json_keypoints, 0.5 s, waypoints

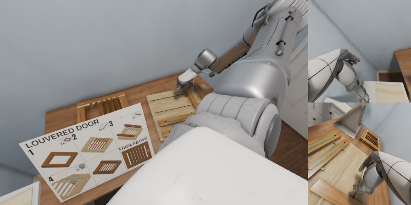R 301 -651 87, -3 -5 -100, 61 79 -6, 28, tips 14 20 134, 16 81 136, 7 47 80, -11 43 71. L 583 304 578, 0 0 -100, -100 0 0, 104, tips 9 10 133, 25 -112 135, 6 -113 135, -11 -113 131. Base. Head -54 50. Camera 99 -64 690, 38 -52 -77, -81 -59 0
{"right": {"points": [305.0, -645.2, 206.3, 286.3, -670.4, 88.0, 315.8, -632.5, 85.1], "thumb": [13.5, 20.0, 134.2], "index": [16.2, 81.3, 135.8], "middle": [7.0, 47.3, 80.1], "ring": [-11.0, 43.1, 71.4]}, "left": {"points": [582.9, 303.6, 698.4, 520.8, 303.5, 578.6, 644.5, 303.5, 578.3], "thumb": [8.8, 10.0, 133.1], "index": [24.9, -112.4, 134.9], "middle": [6.5, -112.6, 135.3], "ring": [-11.3, -113.3, 131.3]}, "base": [0.0, 0.0, 0.000], "head": [-0.941, 0.870]}

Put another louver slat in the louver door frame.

{"right": {"points": [256.4, -703.4, 175.6, 242.7, -720.0, 55.2, 272.5, -682.6, 56.1], "thumb": [13.5, 19.7, 134.2], "index": [16.1, 80.8, 135.8], "middle": [7.0, 47.4, 80.2], "ring": [-11.0, 43.1, 71.5]}, "left": {"points": [582.6, 303.2, 698.7, 520.6, 303.2, 578.8, 644.3, 303.2, 578.6]}, "base": [0.1, 0.1, 0.000], "head": [-0.939, 0.869]}
